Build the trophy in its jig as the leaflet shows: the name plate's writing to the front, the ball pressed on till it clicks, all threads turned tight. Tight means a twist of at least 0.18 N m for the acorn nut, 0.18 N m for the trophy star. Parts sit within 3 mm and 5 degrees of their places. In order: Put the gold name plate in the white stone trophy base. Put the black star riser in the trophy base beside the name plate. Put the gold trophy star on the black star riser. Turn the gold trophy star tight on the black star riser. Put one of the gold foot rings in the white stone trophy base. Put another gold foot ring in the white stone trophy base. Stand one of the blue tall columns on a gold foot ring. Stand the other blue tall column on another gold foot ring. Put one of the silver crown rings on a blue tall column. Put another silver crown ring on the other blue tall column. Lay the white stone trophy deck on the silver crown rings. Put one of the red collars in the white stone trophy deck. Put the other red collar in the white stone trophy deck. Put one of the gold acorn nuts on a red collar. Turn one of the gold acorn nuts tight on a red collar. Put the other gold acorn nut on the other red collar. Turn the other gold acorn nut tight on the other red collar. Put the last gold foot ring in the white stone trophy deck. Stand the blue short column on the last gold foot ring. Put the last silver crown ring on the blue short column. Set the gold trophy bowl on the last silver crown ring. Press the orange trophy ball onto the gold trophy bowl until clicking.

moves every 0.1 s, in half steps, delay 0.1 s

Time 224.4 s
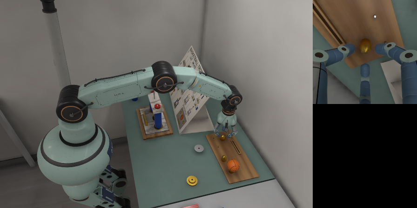C542 R578740454500600499430500571040t500472647i524514646m476514647e500639443

R500532500
R500516500
hold
hold
Rt500505500i496498500m504497500
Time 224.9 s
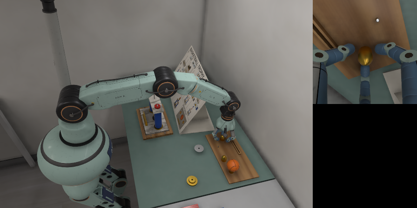C542 R577747454500600500430500571040t500472647i524514646m476514647e501644443

hold
Rt500505500m504497500
Rt500505500i496498500m504497500
Rt500505500i496498500m504497500
Rt500505500i496498500m504498500
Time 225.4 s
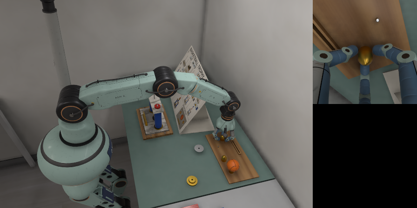C542 R577747454500600500430500571028t500479647i520512646m481511647e501644443

Rt500505500i496497500m505498500
Rt500500499i501500500m505498500
Rt500503499i497498499m503498499
Rt500508496i491494495m508495495
Rt500511495i487492493m511493493
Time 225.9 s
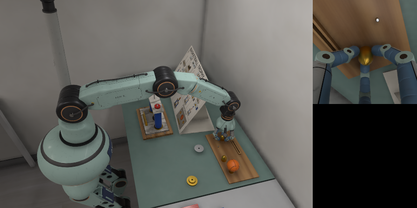C542 R577747454500600500430500571023t500481647i518511647m485509647e501644443

Rt500510496
Ri488493494
hold
hold
R500484500
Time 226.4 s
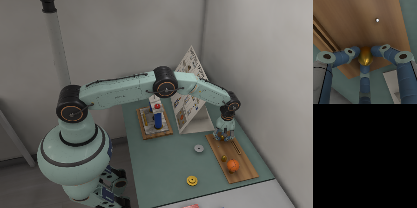C542 R577747454500600500430500571020t500482647i517510646m485509646e501644443

R498466501500498500500
R493444500500496500500
R484422499500494500500
R468408495500488500500
R449402493500484500500t500510495i488493494
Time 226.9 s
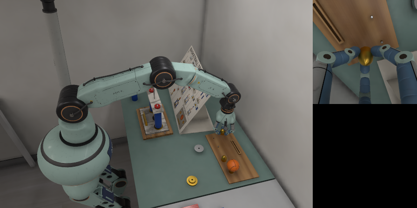C542 R575732453501600500427501568020t500482647i517510646m485509646e499632443

R432402493501482502500t500511495i486492493m512492493
R422408495499478503500t500513494i484491492m514491492
R416416497499476503500
R410420499499474503500
R406426504499472503500
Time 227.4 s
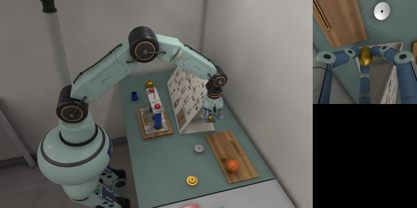C542 R554707452501600500415501552020t500483646i517510646m485508646e484600441

R405430509499470503500
R400432517499468503500
R398434524499468503500
R399440533499468503500
R403446542499468503500
